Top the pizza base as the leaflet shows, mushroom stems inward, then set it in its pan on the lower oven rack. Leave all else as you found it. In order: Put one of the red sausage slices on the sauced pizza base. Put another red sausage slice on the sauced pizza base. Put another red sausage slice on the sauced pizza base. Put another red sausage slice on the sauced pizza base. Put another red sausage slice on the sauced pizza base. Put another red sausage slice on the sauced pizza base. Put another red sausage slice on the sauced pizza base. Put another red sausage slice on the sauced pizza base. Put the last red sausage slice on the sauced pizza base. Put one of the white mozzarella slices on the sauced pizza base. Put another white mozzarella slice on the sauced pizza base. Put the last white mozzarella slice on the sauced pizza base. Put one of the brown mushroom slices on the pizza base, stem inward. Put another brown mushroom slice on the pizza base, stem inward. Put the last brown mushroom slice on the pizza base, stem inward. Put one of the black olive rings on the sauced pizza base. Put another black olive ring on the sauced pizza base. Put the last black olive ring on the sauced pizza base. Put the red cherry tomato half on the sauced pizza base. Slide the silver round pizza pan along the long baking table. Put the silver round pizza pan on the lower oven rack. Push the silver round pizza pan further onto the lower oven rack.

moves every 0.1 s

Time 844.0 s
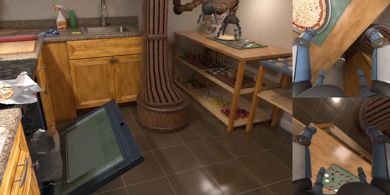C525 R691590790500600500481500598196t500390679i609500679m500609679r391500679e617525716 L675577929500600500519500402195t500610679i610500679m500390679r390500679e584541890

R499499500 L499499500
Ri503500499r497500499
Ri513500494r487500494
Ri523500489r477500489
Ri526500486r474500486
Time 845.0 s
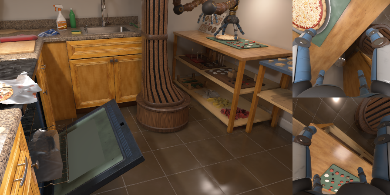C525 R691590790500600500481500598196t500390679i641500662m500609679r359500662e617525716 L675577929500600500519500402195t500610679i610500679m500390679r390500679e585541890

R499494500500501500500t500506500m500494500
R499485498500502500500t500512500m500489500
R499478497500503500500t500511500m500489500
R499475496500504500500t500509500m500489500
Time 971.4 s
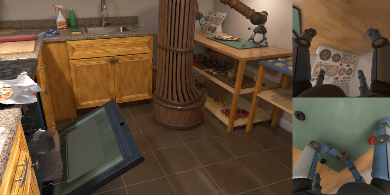C525 R798623868500600500596500526031t500475663i637500665m500526663r363500665e741552780 L670594999536581546409541499195t500610679i610500679m500390679r390500679e583602921

R485470522500490500500e511485510
R479473531500487500500
R476479538500486500500
R473485542500486500500
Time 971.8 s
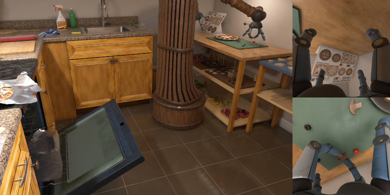C525 R789613883500600500589500545031t500475663i637500665m500526663r363500665e746547786 L670594999536581546409541499195t500610679i610500679m500390679r390500679e583602921

R473488542500486500500e508492531
R473490542500486500500e508491533
R473492542500486500500e506493535
R472495542501487501500e503495536
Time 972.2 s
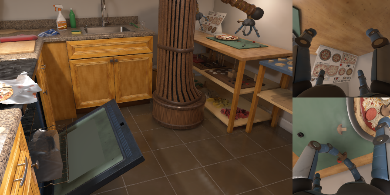C525 R778610902500600500577500563031t500475663i637500666m500526663r363500665e749543800 L670594999536581546409541499195t500610679i610500679m500390679r390500679e583603921

R472495543501487500500e502494537
R472496542500486500500e501494539
R472498542500486500500e499495540
R472500543501487500500e496496540
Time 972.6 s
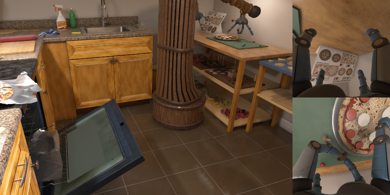C525 R766609921500600499562501578031t500475663i637500666m500526663r363500665e750541816 L670594999536581546409541499195t500610679i610500679m500390679r390500679e583603921

R472501542501487500500e494496541
R473503542501486500500e493495542
R473505542501486500500e491495542
R473507541501486499500
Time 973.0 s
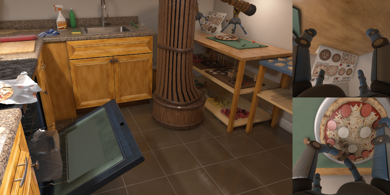C525 R754611941499600499544501590031t500475663i637500666m500526663r363500665e747538834 L670594999536581546409541499195t500610679i610500679m500390679r390500679e583603921

R474510540501486499500
R477513534501487500500
R481516527501488500500
R488518518501492499500e488502521
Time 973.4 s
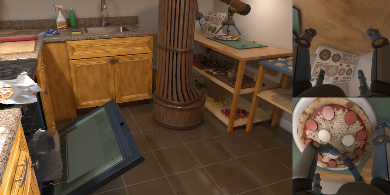C525 R745618955499600499526501596031t500475663i637500666m500526663r363500665e741539850 L670594999536581546409541499195t500610679i610500679m500390679r390500679e583603921

R493517509501495499500e492502513
R498512503
R499509500i503500498m500499500
R500504498t500501500i501500499
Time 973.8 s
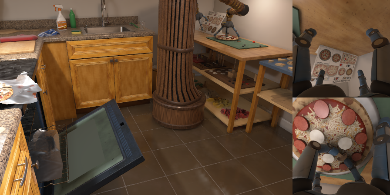C525 R744623957500600500523500597031t500475663i638500665m500526663r363500665e738540853 L670594999536581546409542499195t500610679i610500679m500390679r390500679e583602921

R500501498t500499500i499500500m500501500
R500500499t500498500i499500501
Rt500497500m500502500
R499499499m500503500
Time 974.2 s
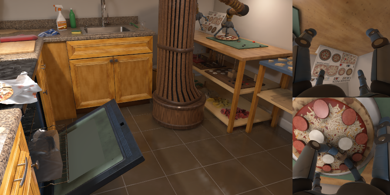C525 R745624957500600500524500597035t500473663i637500665m500527663r363500665e738540853 L670594999536581546409542499195t500610679i610500679m500390679r390500679e583602921

Rt500498500i501500499m500502500r498500499
Ri505500496r495500496
Ri506500495r494500495
Ri505500496r494500495
Ri505500495
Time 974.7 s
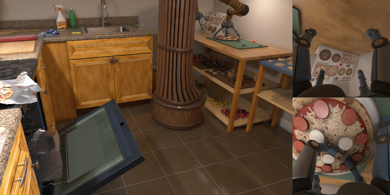C525 R744623957500600500524500597038t500471663i641500662m500529663r357500660e738540853 L670594999536581546409542499195t500610679i610500679m500390679r390500679e583602921

Ri505500496r497500497
R500499498i505500496r499500499
Rr499500499
Ri503500497r497500497
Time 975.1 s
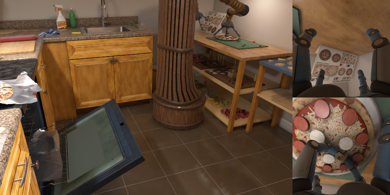C525 R745623957500600500524500597038t500471663i645500658m500529663r356500660e738540853 L670594999536581546409542499195t500610679i610500679m500390679r390500679e583602921

hold
hold
R500492499
R501483496t500497500m500503500
R504474484500498500500r496500496
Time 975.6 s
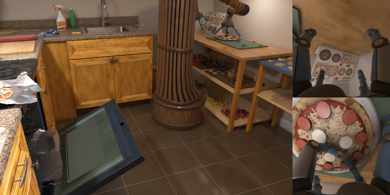C525 R745620956500600500524500597039t500471663i646500657m500529663r357500660e739539852 L670594999536581546409542499195t500610679i610500679m500390679r390500679e583602921

R508470471500497500500
R513477458500497501500e519495463
R516488450499497501500e517499456
R517496447499496501500e513504453
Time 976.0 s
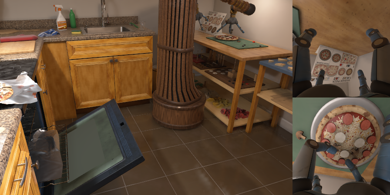C525 R750611940501600501519499598044t500468663i646500657m500532663r357500660e747538835 L670594999536581546409542499195t500610679i610500679m500390679r390500679e583603921

R516501447499496501500e510505452
R515505447499497500500e507505453
R515507449499497500500e504506454
R514509453499496501500e501506459
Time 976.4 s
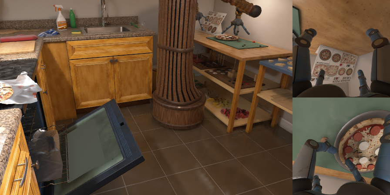C525 R757612917501600501513499599044t500468663i646500657m500532663r357500660e750540812 L670594999536581546409542499195t500610679i610500679m500390679r390500679e583603921

R512511459499497501500e499506466
R508513470499498499500e498505476
R505514481499498497500
R502509491499499497500
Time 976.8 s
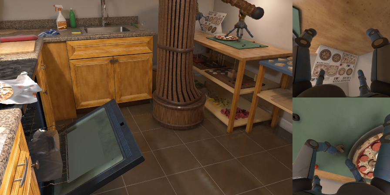C525 R761618903502600501509499600044t500468663i646500657m500532663r357500660e749543799 L670594999536581546409542499195t500610679i610500679m500390679r390500679e583603921

R499504497499500497500
hold
R499500500
hold
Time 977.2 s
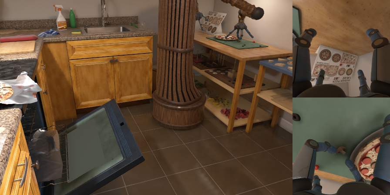C525 R761620902505600500509500600044t500468663i646500657m500532663r357500660e749543798 L670594999536581546409541499195t500610679i610500679m500390679r390500679e583603921

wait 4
R498499500
hold
hold
R499499500
hold
R499500495500500501500
R498504486500500504500
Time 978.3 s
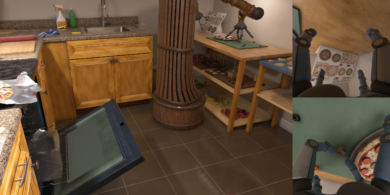C525 R761620902504600500509500600044t500468663i646500657m500532663r357500660e749543798 L670594999536581546409541499195t500610679i610500679m500390679r390500679e583603921

R498508480501500504500
R498510482501500502500
R498510487
R499509493
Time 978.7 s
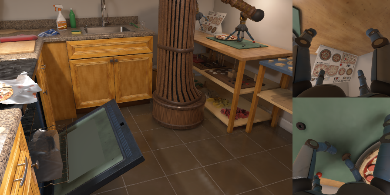C525 R760624894500600501509499600044t500468663i646500657m500532663r357500660e747547791 L670594999536581546409542499195t500610679i610500679m500390679r390500679e583603921

R499507498
R499504500
R499501499
R498500497
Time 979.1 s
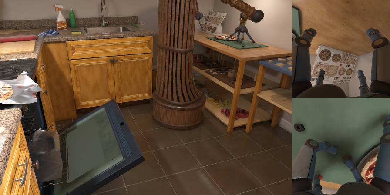C525 R760626894500600501509499600043t500468663i646500657m500531662r357500660e746548790 L670594999536581546409541499195t500610679i610500679m500390679r390500679e583603921

R498500494
R498500490
R498500487m500501501
R498500486e500497491
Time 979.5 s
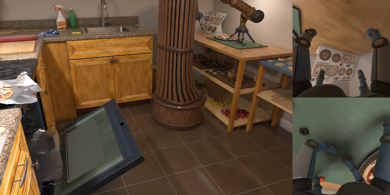C525 R760626890500600501509499600044t500468663i646500657m500531662r357500660e745548786 L670594999536581546409542499195t500610679i610500679m500390679r390500679e583603921

R498500487
R498500489
R498498493m500501501
R499493496
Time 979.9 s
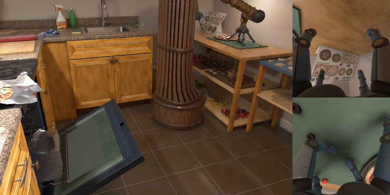C525 R759626885500600501509499600044t500468663i646500657m500532663r357500660e745547782 L670594999536581546409541499195t500610679i610500679m500390679r390500679e583603921

R499490504
R500488515
R500490521
R501493519499500500500m500500499
